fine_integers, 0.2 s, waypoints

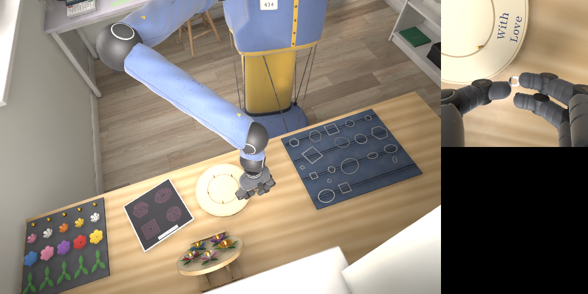R 773 -194 834, -1 2 -100, -39 92 2, 6, tips 0 -16 159, 15 14 160, -15 9 159. Base. Camera 1193 -225 1848, -53 -7 -84, 7 99 -13
77294,-19403,83430,6188,-30709,-303,562,0,-1617,15858,1517,1441,16015,-1517,949,15888,0,0,0

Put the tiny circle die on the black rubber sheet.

78083,-25040,83406,6459,-30603,-303,318,0,-1520,15802,1517,1287,15925,-1517,943,15877,6,18,1
